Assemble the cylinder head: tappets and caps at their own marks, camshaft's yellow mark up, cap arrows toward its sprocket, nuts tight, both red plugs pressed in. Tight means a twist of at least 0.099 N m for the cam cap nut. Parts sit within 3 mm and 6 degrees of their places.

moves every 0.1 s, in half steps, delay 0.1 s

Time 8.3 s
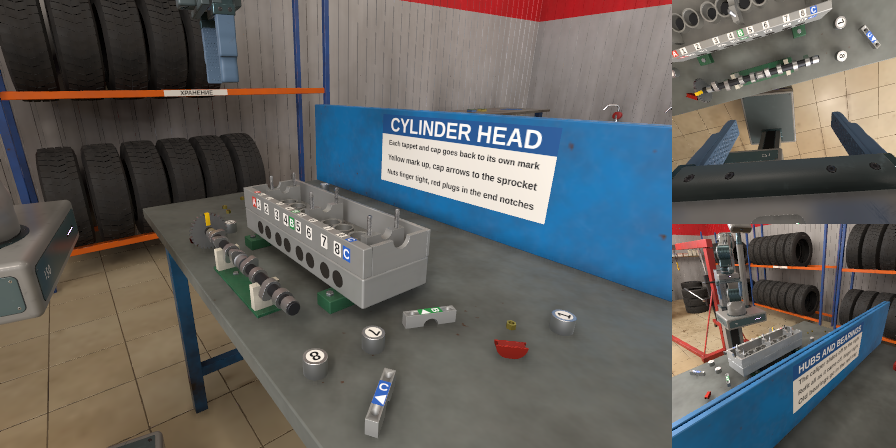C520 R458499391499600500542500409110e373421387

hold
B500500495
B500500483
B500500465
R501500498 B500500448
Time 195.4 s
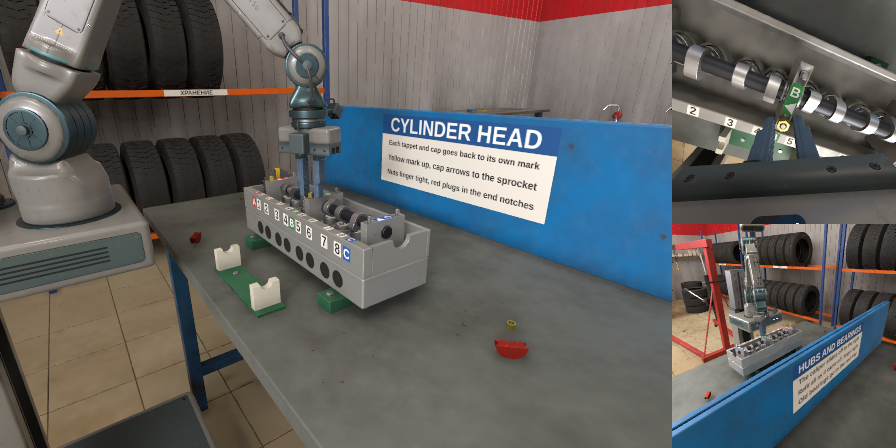C520 R485551431501600499596499472021e421432422

R500500500500380500500
R500500500498380500500
R500500500498378500500
R500500500500378500500
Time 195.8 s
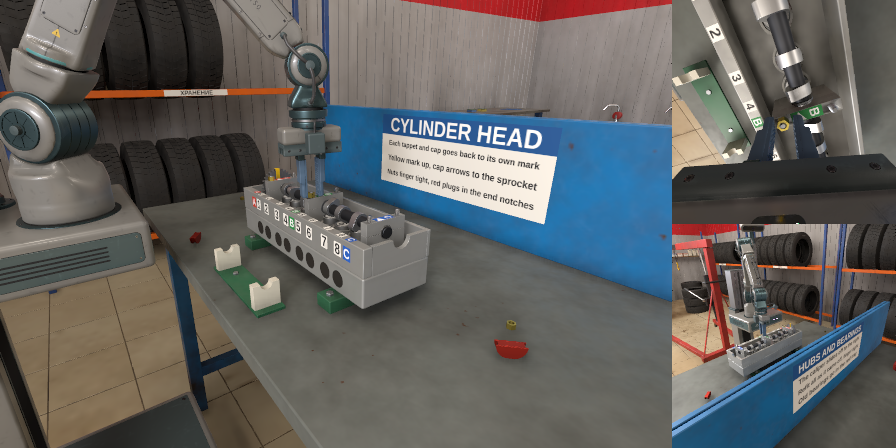C520 R485551431501600500583500555021e421432415

R500500500500406500479
R500500500500452500500
hold
hold
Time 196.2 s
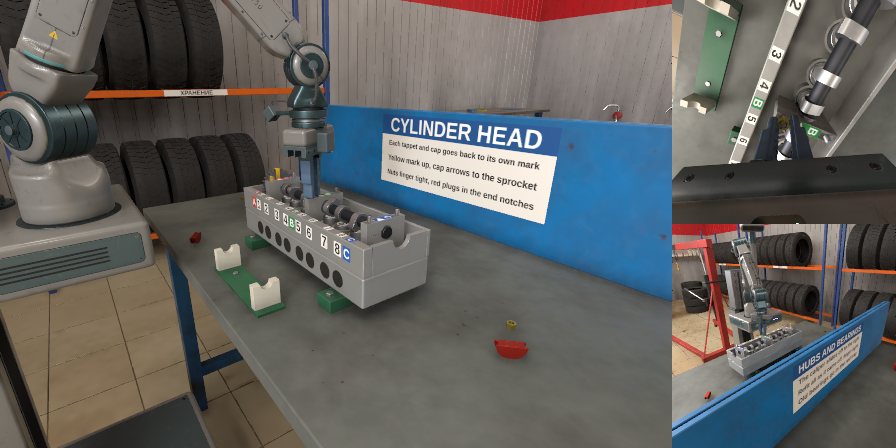C520 R485551431500600500542500591012e422433412

R500500502500528500500
R500500502500574500500
R500500502502608500500
R500500502502622500500
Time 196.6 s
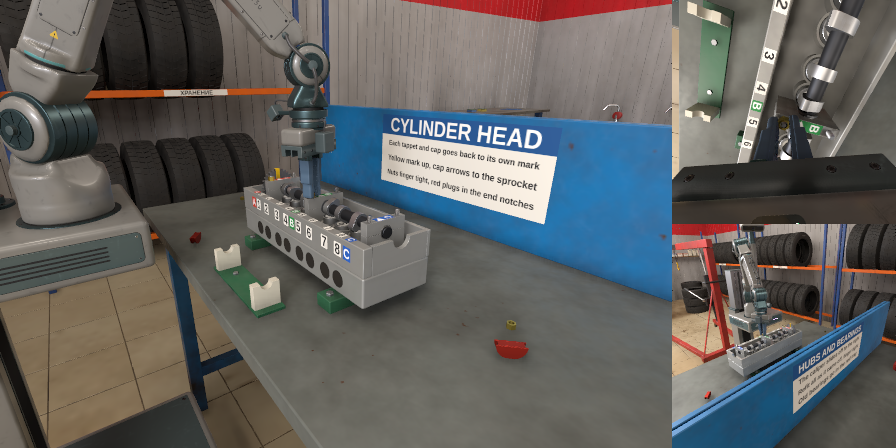C520 R485551431500600500570500572012e421432415

R500500502502624500500
R502500502500624500500
R502500502500624500500
R502500502502626498500
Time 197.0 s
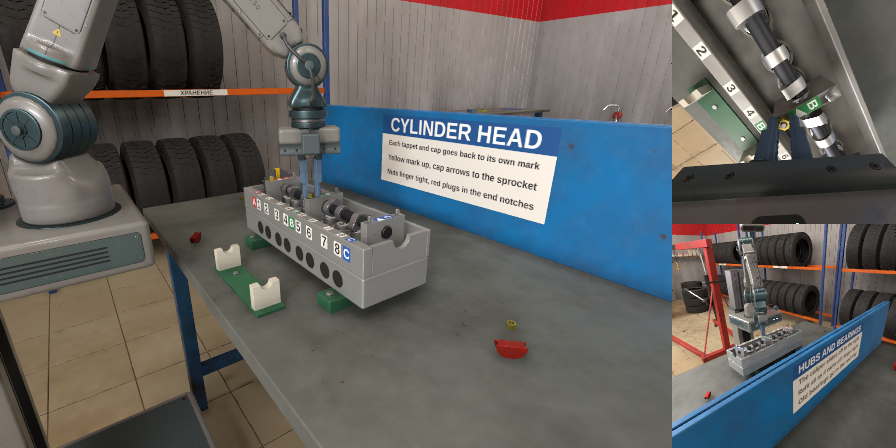C520 R485551430500600499600500492012e421432422

R502500502502626498500
R502500502502624498500
R504500503502624500500
R504500503502624500500
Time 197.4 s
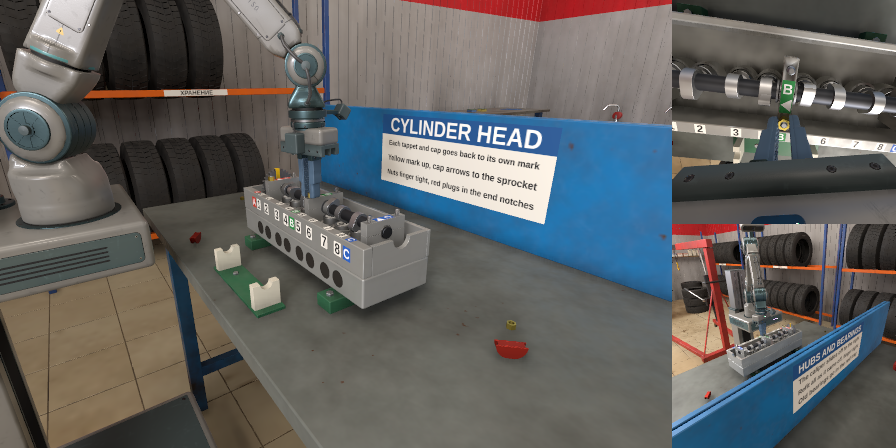C520 R484551431500600499547500412012e420432428

R504500501500624500500
R504502501500624498500
R504502501500624498500
R504502501500624498500
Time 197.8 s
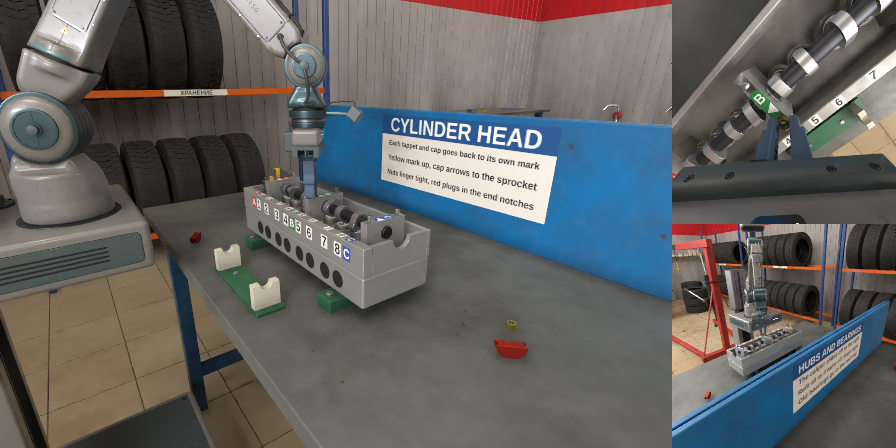C520 R484551431499600499473499404012e420433435

R504502501502626500500
R502502500502626500500
R502502498500624500500
R502502498500624500500
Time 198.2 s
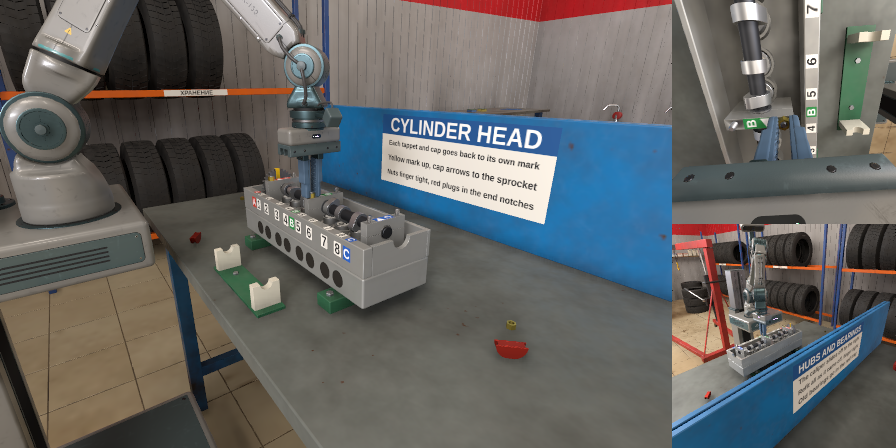C520 R485551431499600500408499461012e420434441

R502502498500624500500
R500502498500624500500
R500502498500624500500
R500502500500626500500e500518551
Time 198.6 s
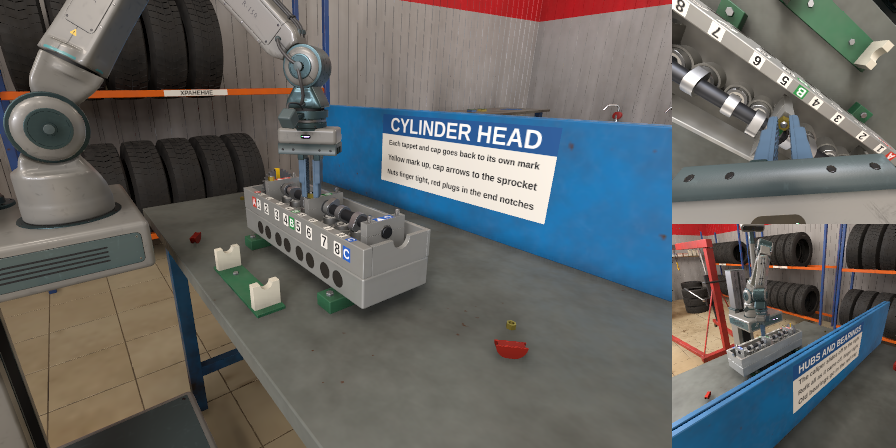C520 R485551431499600500417499555012e420436449

R500502500500600500500
R498502500500552500500
hold
hold
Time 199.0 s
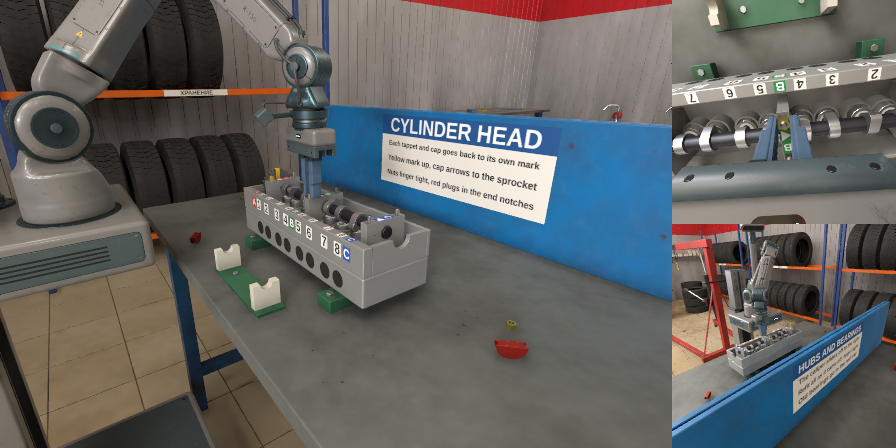C520 R485551431500600500448500585013e419438454

R498502500500504502510
R498502500500502502508
hold
hold
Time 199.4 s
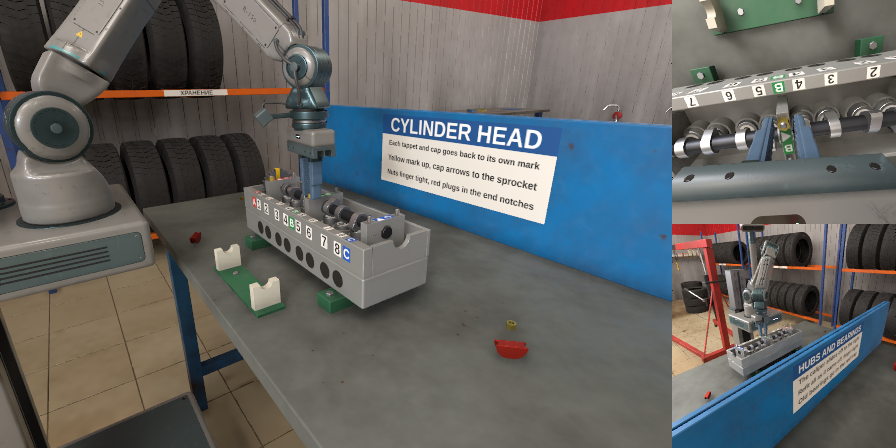C520 R485551431500600500449500586021e420438455

R500498500
R498482502
R494464509
R483450533500494500500
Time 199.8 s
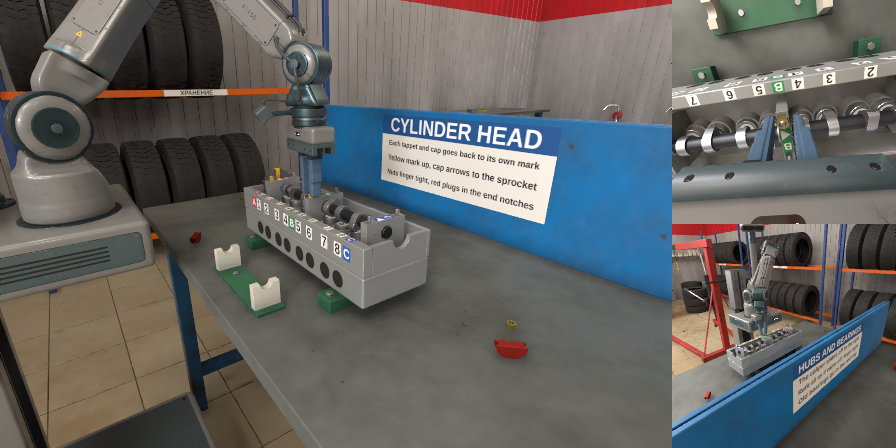C520 R484547432499600500449499586021e417437454

R470448559500484500500
R457460581500468500500
R448476594500454500500
R447490599500440500500
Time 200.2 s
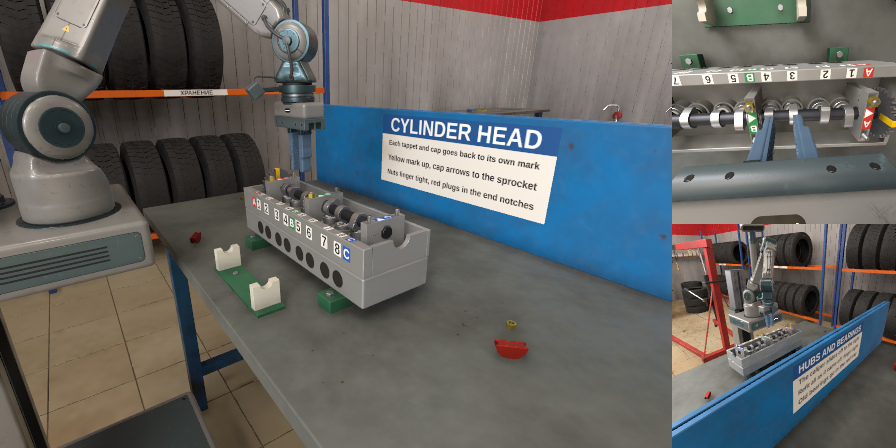C520 R476539447500600500432500574021e404431454

R447498601500432500500
R447504599500430500500
R447508599500430500500
R447512599500428500500
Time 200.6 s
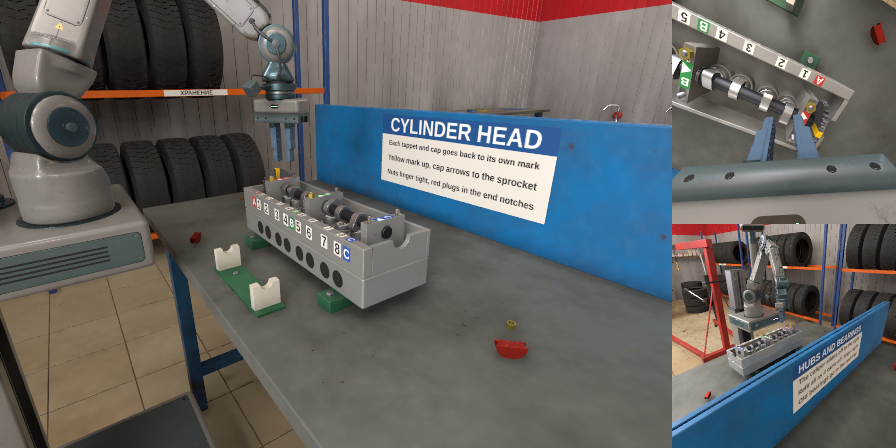C520 R465540468500600500405500532021e396428454

R447516599500428500500
R447520599500430502500
R449522600502430502511
R449524598502430500500
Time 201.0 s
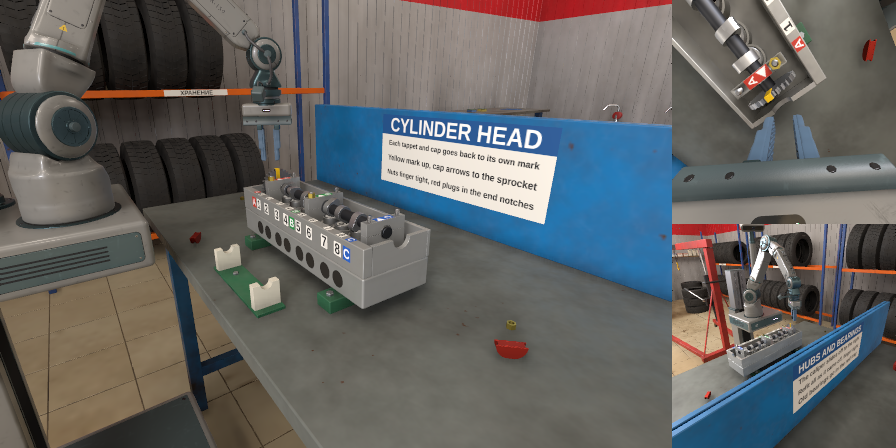C520 R453544491499600500403499475032e394429458

R450526596500430500500
R448528596500430500500
R449530598502432500500
R450532596502432500500
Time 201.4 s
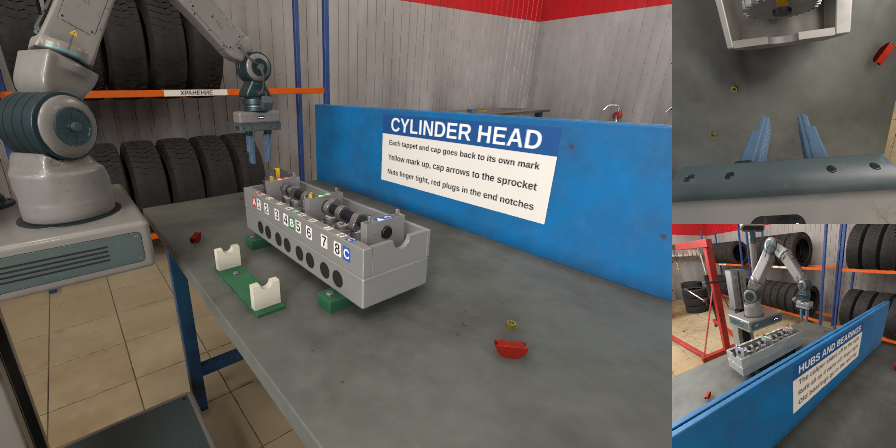C520 R444549509499600499424499435032e393433466

R450534594500430500500
R450538594500430500500
R450540594500432500500
R451542592502432500500
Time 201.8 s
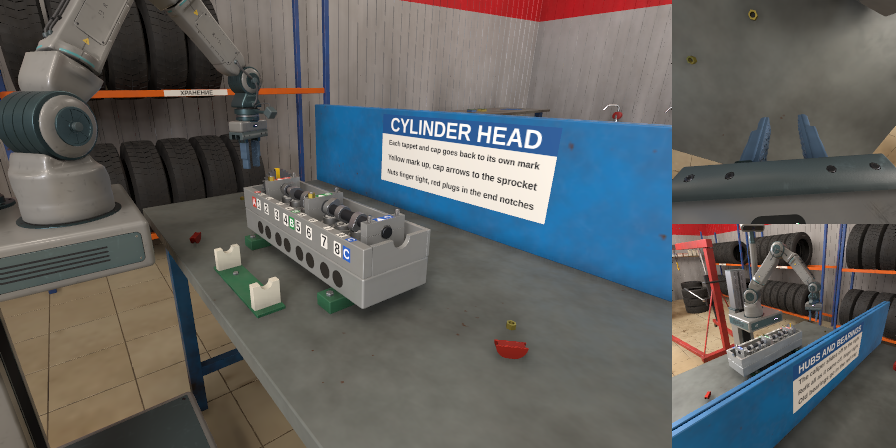C520 R434557528500600499464499407032e394440477

R451546592502432500500
R453552588502432500500
R456556585500434498500
R460564576500446498500
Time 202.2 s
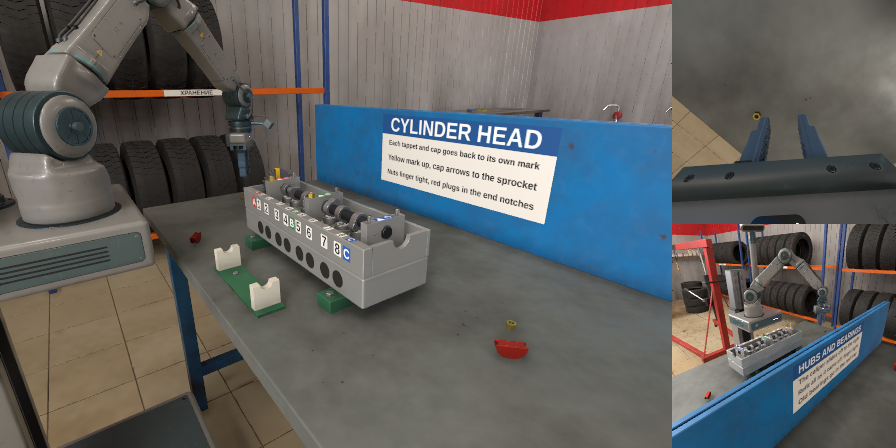C520 R424568547500600499513499401032e395451488

R466568565502460500500
R479558541502478500500
R490542520
R496522507
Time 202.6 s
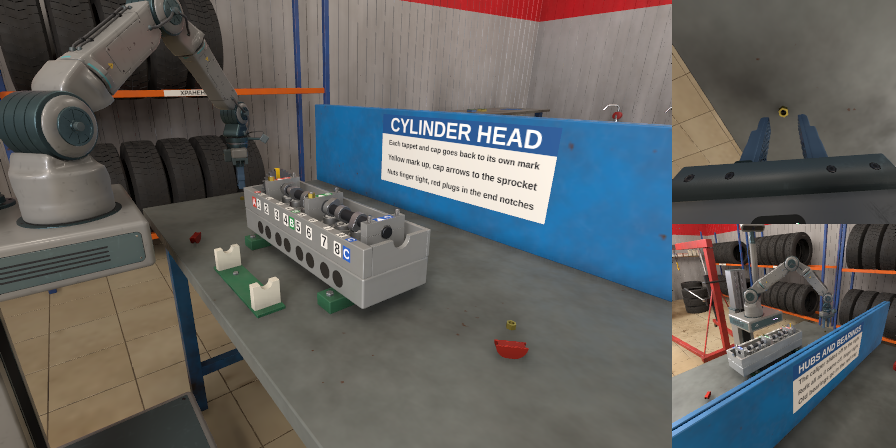C520 R419580556500600499532499405032e395461496

R500508502500500500500
hold
R500498498
hold
hold
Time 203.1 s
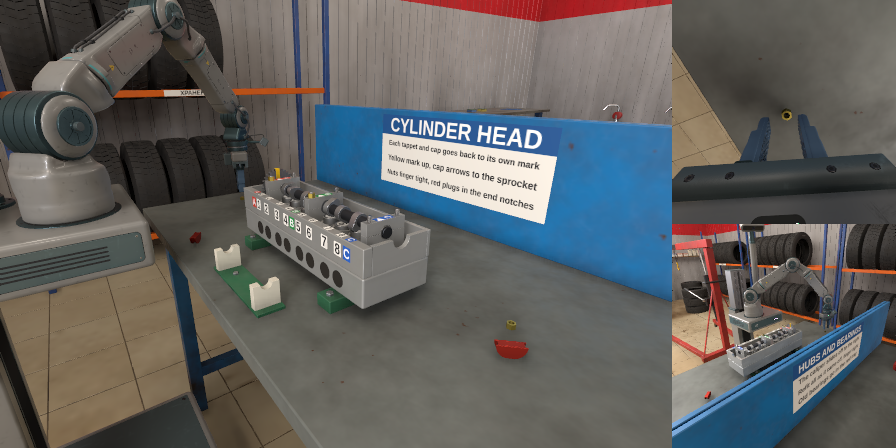C520 R419581557500600499532499405032e395462497

R501504496500496500500
R501510494502494500500
R501522494502492500500
R501532496502492500500
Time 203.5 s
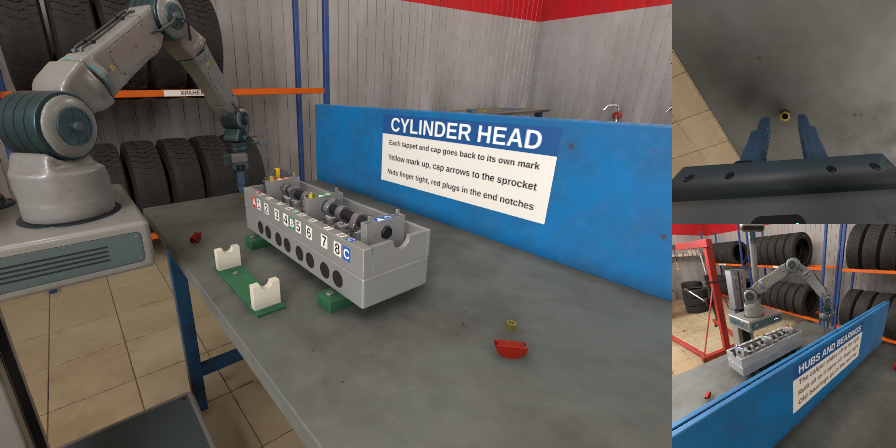C520 R419583556500600500535500407032e396462497

R500532498
R500522500
R500510500
hold
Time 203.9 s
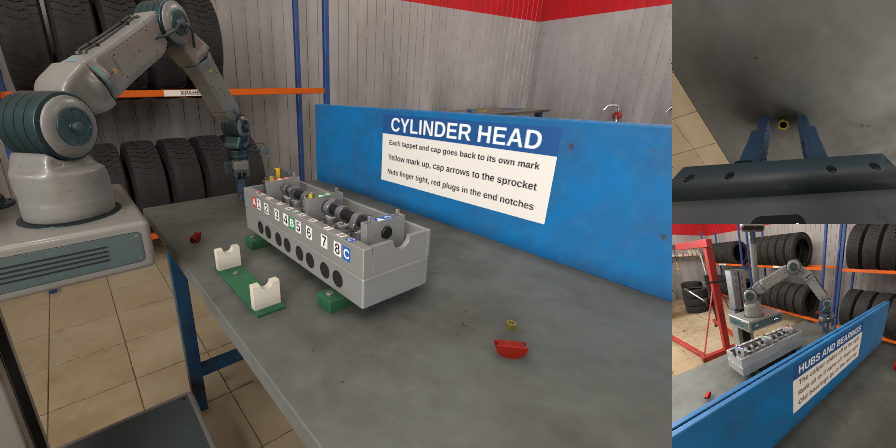C520 R419588556500600500537500407032e397465499

hold
R500500500500500500468
hold
hold
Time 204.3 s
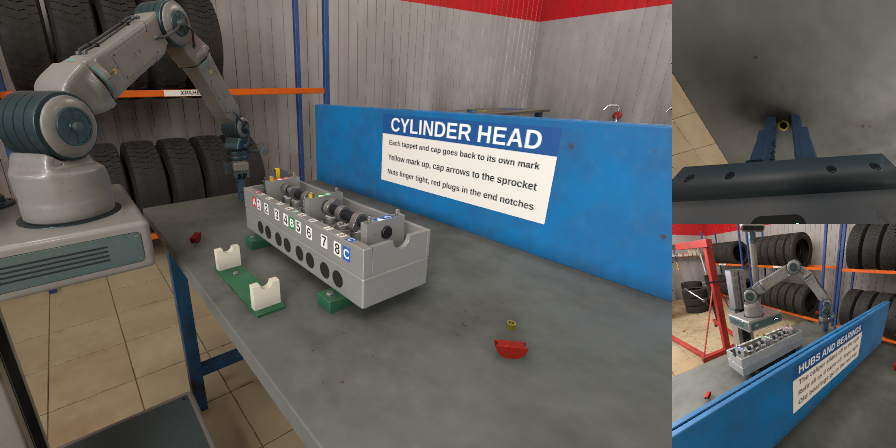C520 R419588556500600500537500407012e397465499

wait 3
R503484495
R509466486
R524448464500490500500
R536440444500478500500
